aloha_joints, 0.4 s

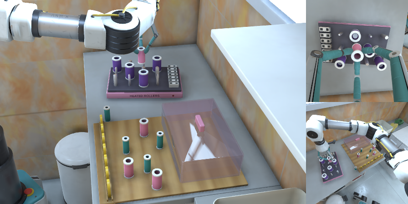R joints 80 52 -71 86 -98 100 102, 566 -276 1000, -1 0 -100, -33 94 1, 24, tips 0 -17 199, 16 10 199, -16 10 199. Torso joints 391. Base. Camera -328 -1226 1678, 58 57 -58, 71 -71 0
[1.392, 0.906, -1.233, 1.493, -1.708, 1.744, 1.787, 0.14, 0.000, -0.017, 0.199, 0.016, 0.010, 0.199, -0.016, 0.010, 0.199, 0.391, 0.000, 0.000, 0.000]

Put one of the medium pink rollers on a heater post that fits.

[1.372, 0.844, -1.247, 1.420, -1.744, 1.704, 1.773, 0.05, 0.000, -0.006, 0.195, 0.003, 0.000, 0.194, -0.004, 0.001, 0.194, 0.391, 0.000, 0.000, 0.000]
